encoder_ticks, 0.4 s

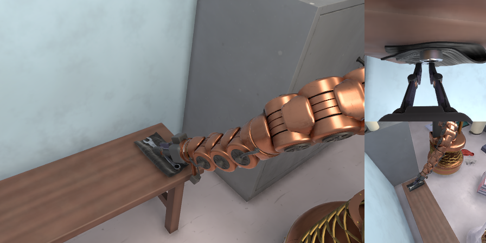R joints 66 18 -29 25 -131 8 14, 465 -566 349, 27 -79 -56, 95 33 0, 17. Torso joints 119. Camera 779 65 1023, -40 -67 -62, -89 45 9
2799,2249,1716,2333,561,2141,2211,17,119

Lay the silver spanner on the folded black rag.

2794,2238,1714,2335,537,2133,2238,26,119
